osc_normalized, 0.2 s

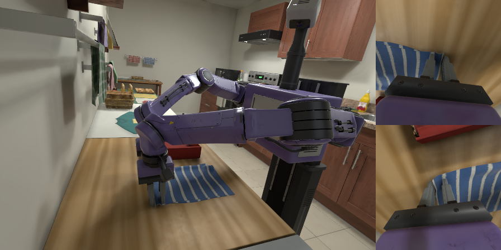R 578 1 14, -11 0 -99, -99 2 11, 21. L 587 158 14, -10 0 -100, 99 -3 -10, 20. Base. Camera 689 623 393, -33 -90 -30, -94 31 11

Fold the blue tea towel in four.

[-0.016, 0.000, 0.000, -0.001, 0.017, -0.002, 0.68, -0.016, 0.002, 0.005, -0.002, 0.011, 0.000, 0.70, 0.000, 0.000, 0.000]
